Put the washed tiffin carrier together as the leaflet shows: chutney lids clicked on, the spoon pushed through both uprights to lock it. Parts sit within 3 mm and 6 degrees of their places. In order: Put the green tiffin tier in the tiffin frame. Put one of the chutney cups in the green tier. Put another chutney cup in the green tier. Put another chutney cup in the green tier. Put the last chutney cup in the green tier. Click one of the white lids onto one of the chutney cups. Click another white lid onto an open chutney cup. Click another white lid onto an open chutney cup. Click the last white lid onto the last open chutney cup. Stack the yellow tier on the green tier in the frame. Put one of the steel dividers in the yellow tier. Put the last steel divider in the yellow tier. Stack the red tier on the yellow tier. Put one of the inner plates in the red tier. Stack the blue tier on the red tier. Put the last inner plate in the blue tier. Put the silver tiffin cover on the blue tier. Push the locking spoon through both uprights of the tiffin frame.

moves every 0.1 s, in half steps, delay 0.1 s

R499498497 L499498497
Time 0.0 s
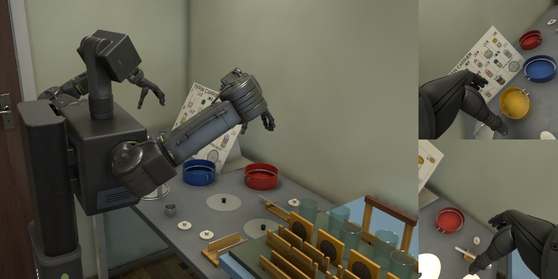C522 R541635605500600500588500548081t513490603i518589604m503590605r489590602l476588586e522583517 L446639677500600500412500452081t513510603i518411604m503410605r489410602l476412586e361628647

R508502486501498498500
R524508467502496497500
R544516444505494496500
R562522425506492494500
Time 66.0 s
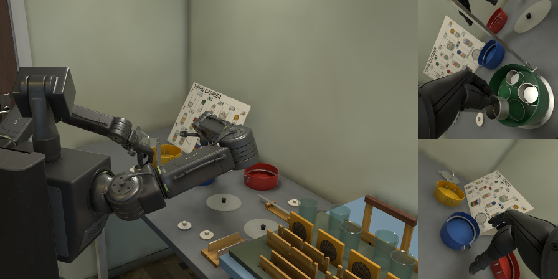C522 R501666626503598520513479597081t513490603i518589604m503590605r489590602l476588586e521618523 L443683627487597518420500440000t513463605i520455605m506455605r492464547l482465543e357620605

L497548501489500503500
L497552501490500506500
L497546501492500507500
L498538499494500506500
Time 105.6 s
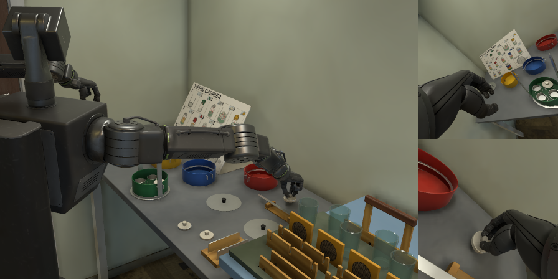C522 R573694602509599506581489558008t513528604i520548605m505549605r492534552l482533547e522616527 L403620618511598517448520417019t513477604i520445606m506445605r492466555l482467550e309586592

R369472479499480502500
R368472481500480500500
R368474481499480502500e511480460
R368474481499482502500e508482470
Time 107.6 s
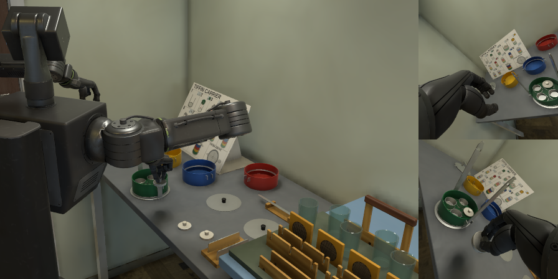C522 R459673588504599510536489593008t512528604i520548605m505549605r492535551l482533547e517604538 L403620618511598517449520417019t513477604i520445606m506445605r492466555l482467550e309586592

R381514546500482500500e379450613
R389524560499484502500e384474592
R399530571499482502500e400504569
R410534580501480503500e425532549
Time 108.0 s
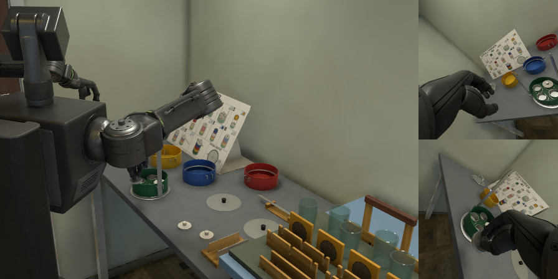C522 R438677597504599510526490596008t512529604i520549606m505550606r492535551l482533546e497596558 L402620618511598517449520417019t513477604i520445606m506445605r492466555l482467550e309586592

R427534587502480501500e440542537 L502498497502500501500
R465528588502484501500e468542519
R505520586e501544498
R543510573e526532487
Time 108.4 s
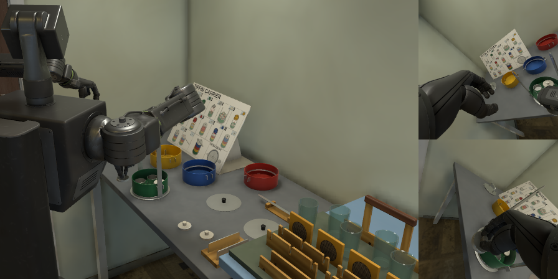C522 R427682612503600510516490598008t512529604i520549606m506550606r492535551l482533546e485601566 L402620618511598517449521417019t513477604i520445606m506445605r492466555l482467550e309585592

R563502562t501504499i499497499m500497499
R565498547
R555498537
R535498520
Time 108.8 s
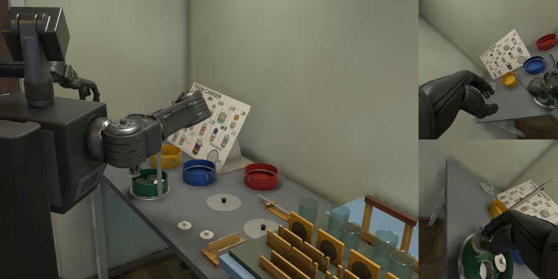C522 R436683623502599510515490598008t513528604i520549606m506549606r492535551l482533546e489605564 L402620618511598517448521417019t513477604i520445606m506445605r492466555l482467550e309586592

hold
hold
hold
R501500498
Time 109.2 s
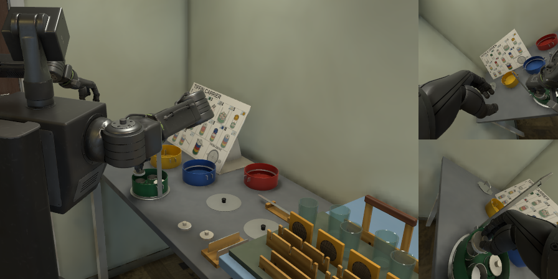C522 R439683625502599510515490598008t513528604i520549606m506549606r492535551l482533546e491605563 L402620618511598517448521417019t513477604i520445606m506445605r492466555l482467550e309586591

R503502499
R504510500493500500500
R506518501487500502500
R505520503485500503500
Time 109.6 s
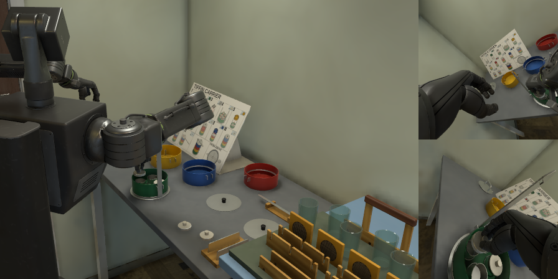C522 R439684626502600508515492599008t513528604i520549606m506549606r492535551l482533546e491605563 L402620618511598517448521417019t513477604i520445606m506445605r492466555l482467550e309586591

R505518503486500504500
R503516502489500503500
R503516499e490504506
R501516498496500500500
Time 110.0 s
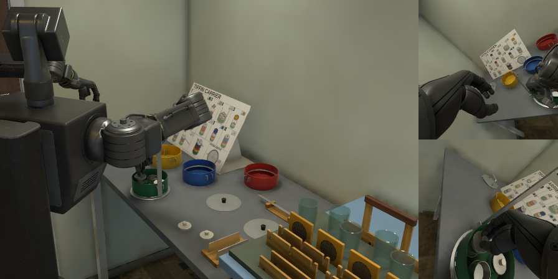C522 R440688626500600500515500599008t513528604i520549606m506549606r492535551l482533546e490606563 L402620618511598517448520417019t513477604i520445606m506445605r492466555l482467550e309586592

R499516497
R500512496
R500506493
R501504491
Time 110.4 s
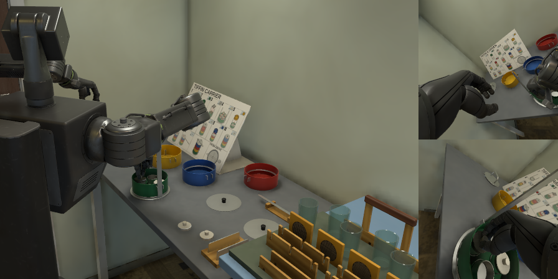C522 R440691626500600498515502599008t513528604i520549606m506549606r492535551l482533546e489607564 L402620618511598517448521417019t513477604i520445606m506445605r492466555l482467550e309586592

R501502491502500501500
R501504491507500500500
R501504494514500499500
R501504494518500497500
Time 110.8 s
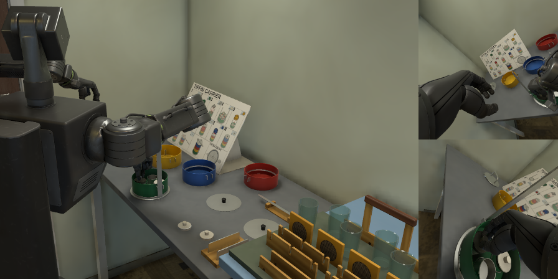C522 R440691625501600501515499599008t513528604i520549606m506549606r492535551l482533546e489608564 L402620618511598517448521417019t513477604i520445606m506445605r492466555l482467550e309586592

R500504496518500497500
R499502497513500498500
hold
hold
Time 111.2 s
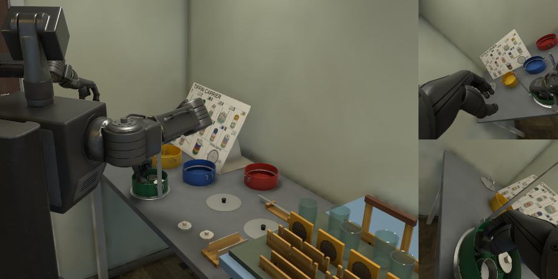C522 R440692625502599510515490598008t513528604i520548606m506549606r492535551l482533546e490611563 L402620618511598517448521417019t513477604i520445606m506445605r492466555l482467550e309586592

hold
R501508498
R501516498
R501522498
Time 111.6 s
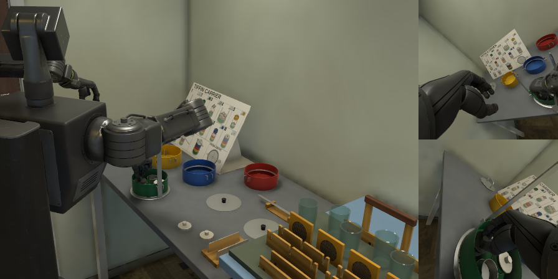C522 R440692625502599511515489598008t513528604i520548606m506549605r492535551l482533546e491611563 L402620618511598517448521417019t513477604i520445606m506445605r492466555l482467550e309586592

R503528499
R503528499
R503526499
R502518501e494504503
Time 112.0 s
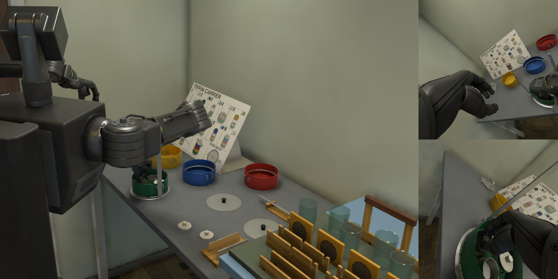C522 R440692625502599511515489598008t513530604i520549606m506550606r492535551l482533546e490612563 L402620617511598518448521417019t513477604i520445606m506445605r492466555l482467550e309586592

R502510501
R502502501
R503498499
R501496498
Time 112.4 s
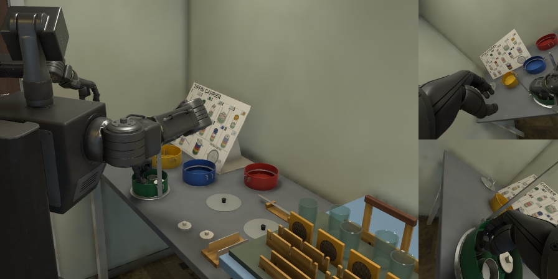C522 R440692625502599510515490598008t513529604i520549606m506550606r492535551l482533546e490611563 L402621618511598517448520417019t513477604i520445606m506445605r492466555l482467550e309586592

hold
hold
hold
hold
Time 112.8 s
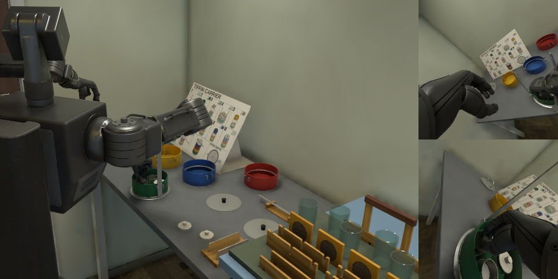C522 R440692625502599510515490598008t513528604i520548606m506549606r492535551l482533546e490611563 L402620618511598517448520417019t513477604i520445606m506445605r492466555l482467550e309586592

R502498497
R505498496
hold
hold
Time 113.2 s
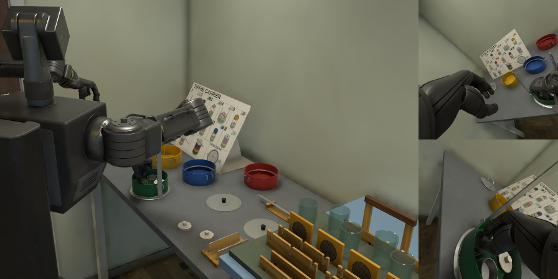C522 R440692625502599510515490598008t513528604i520548606m506549606r492535551l482533546e491611563 L402620618511598517448521417019t513477604i520445606m506445605r492466555l482467550e309586592

hold
Rt500504499i500499499m500499499
Rt500501500i500499500m500499500
Rt500499500i500501500m500501500
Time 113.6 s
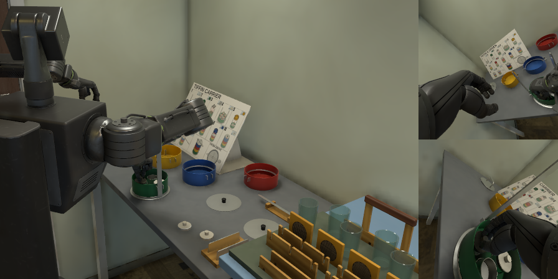C522 R440692625502599510515490598008t513528604i520549605m506550606r492535551l482533546e491611563 L402620618511598517448521417019t513477604i520445606m506445605r492466555l482467550e309586592

Rt500498500i500501500m500501500
Rt500498500i500502500m500502500
Rt500497500i500503500m500503500
Rt500497500i500504500m500504500
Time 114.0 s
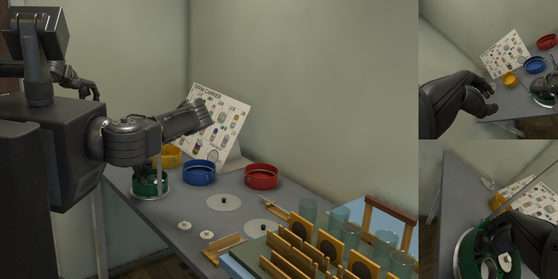C522 R440692625502599510515490598012t513526605i520550606m506551606r492535551l482533546e491611563 L402620618511598517448520417019t513477604i520445606m506445605r492466555l482467550e309586592

Rt500498500
Ri500503500r500500502l500500501
Rl500499502
R501496498i500501500r499500503
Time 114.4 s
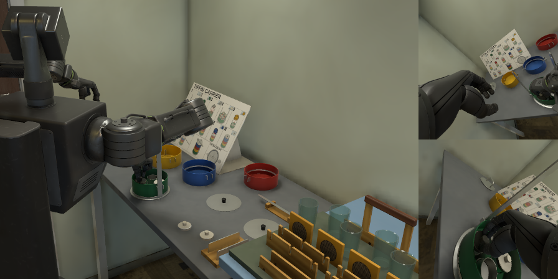C522 R440692625502599510515490598018t513524605i520554606m506555606r492534552l482533546e491611563 L402620618511598517448520417019t513477604i520445606m506445605r492466555l482467550e309586592

R499474497l501499502
R494452494r500500502
R472444477e498464503
R449448457l500500501e484468512
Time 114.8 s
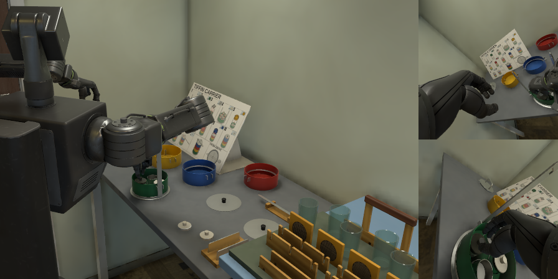C522 R440687624502599510515489598019t513524605i520555606m506555606r492534554l482532549e492608562 L402620618511598517448520417019t513477604i520445606m506445605r492466555l482467550e309586592

R431456439r500499501e473474514
R433458436
R475442460503498499500l500501501
R526424487505498499500
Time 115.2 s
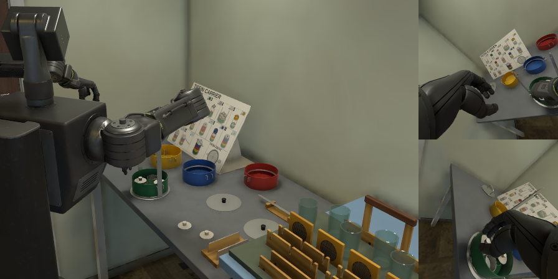C522 R429679615502599511515489598019t513524605i520555606m506555606r492534555l482532549e489603564 L402620618511598517449521417019t513477604i520445606m506445605r492466555l482467550e309586592

R566412510e558438460
R581410519504498500500e558434452
R585410524
R583410525504500500500
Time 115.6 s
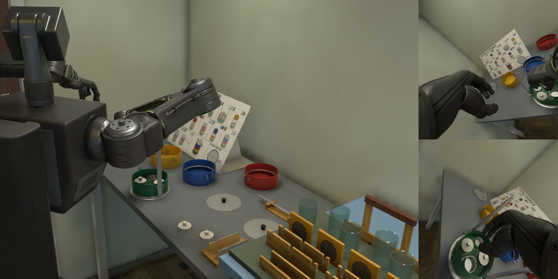C522 R439664617502599514514486598019t513524605i520555606m506555606r492533556l482533550e496594559 L402620618511598517448520417019t513477604i520445606m506445605r492466555l482467550e309586592

R583408525504500500500
R584410523505500499500e546454441
R589414514505500499500e543456437
R594418501505500499500
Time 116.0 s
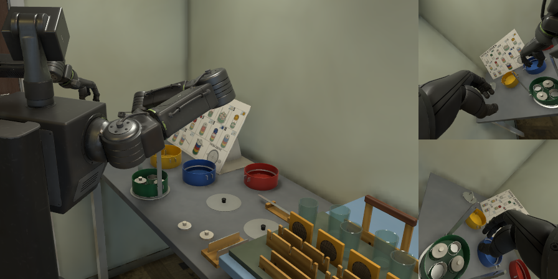C522 R454648622502599517514483598019t513524605i520555606m506555606r492533556l482533550e506585548 L402620618511598517448521417019t513477604i520445606m506445605r492466555l482467550e309586592

R595432479505498499500
R591446458
R576466449503500499500
R555480453503500499500e534498434
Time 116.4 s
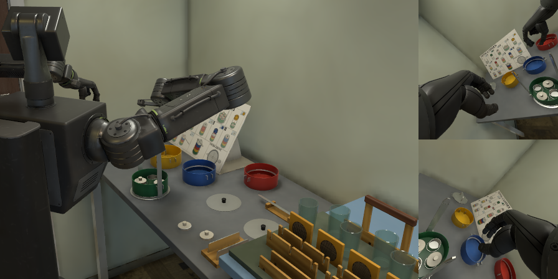C522 R470637618503598520512480597019t513524605i520555606m506555606r492533556l482533550e515580534 L402620618511598517448521417019t513477604i520445606m506445605r492466555l482467550e309586592

R530492469e519500460
hold
hold
hold
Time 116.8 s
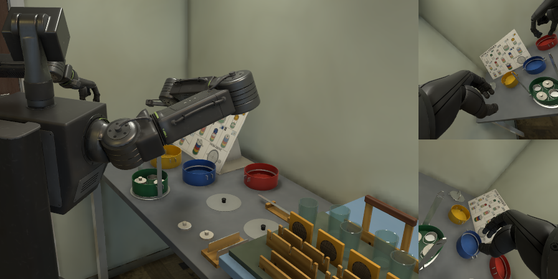C522 R476635613503598521512479597019t513524605i520555606m506555606r492533556l482533550e520580525 L402620618511598517448520417019t513477604i520445606m506445605r492466555l482467550e309586592

hold
hold
B499500496
B498500489
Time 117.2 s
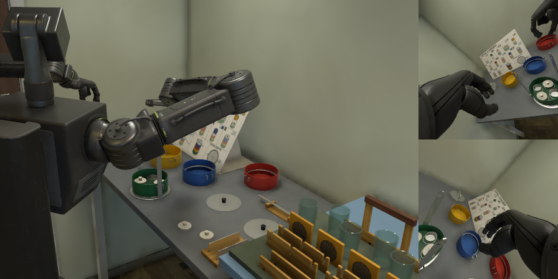C522 R476635613503598520513479597019t513524605i520555606m506555606r492533556l482533550e520580525 L403620618511598517448520417019t513477604i520445606m506445605r492466555l482467550e309586592

B497500480
R502498497 B496500471
B495500463
B494500456
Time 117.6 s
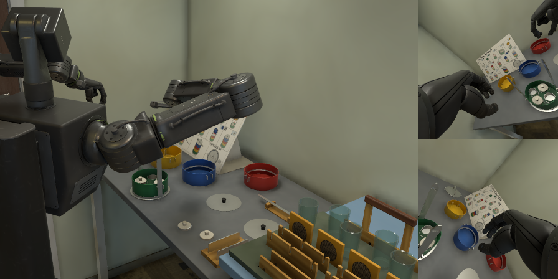C522 R483635607504598520519479596019t513524605i520555606m506555606r492533556l482533550e521580517 L410620616512598517443520420019t513477604i520445606m506445605r492466555l482467550e314586595

B492500449
B491501443
B490501437
B490500431
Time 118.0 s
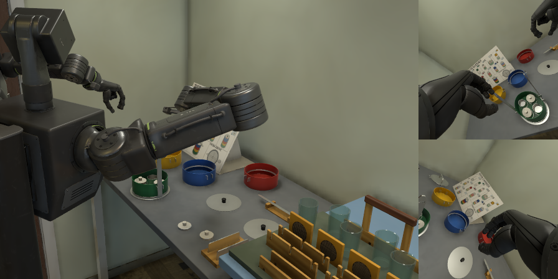C522 R498635589507598519534479592019t513524605i520555606m506555606r492533556l482533550e521580496 L427620610514598514431520430019t513477604i520445606m506445605r492466555l482467550e328586603

B489500426
B489501422
B488501419
B488501417
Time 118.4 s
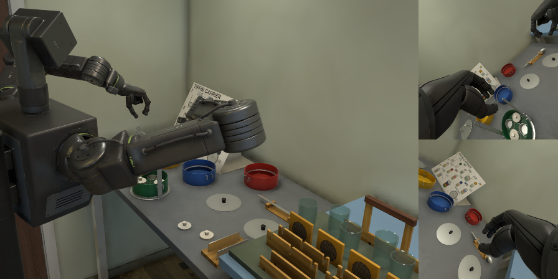C522 R514635560511598517553479582019t513524605i520555606m506555606r492533556l482533550e516580465 L450620596517598511418520447019t513477604i520445606m506445605r492466555l482467550e351586611

B487501416
B487501415
B487501416
B488501417
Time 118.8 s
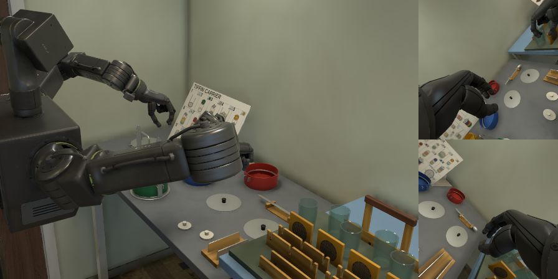C522 R523635524515598514572479566019t513524605i520555606m506555606r492533556l482533550e502580432 L470620575519598506407520469019t513477604i520445606m506445605r492466555l482467550e378586615

B488500419
B489500422
B489501426
B489501430
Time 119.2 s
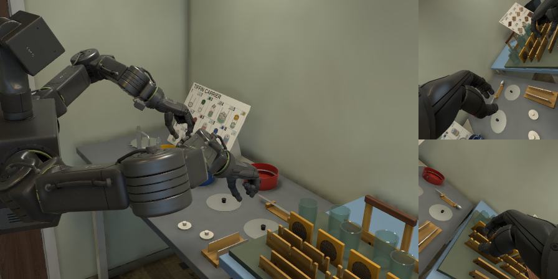C522 R524635489518598510586479548019t513524605i520555606m506555606r492533556l482533550e481580404 L484620551520598502402520492019t513477604i520445606m506445605r492466555l482467550e404586611

B490500435
B492500441
B492501448
B493501455
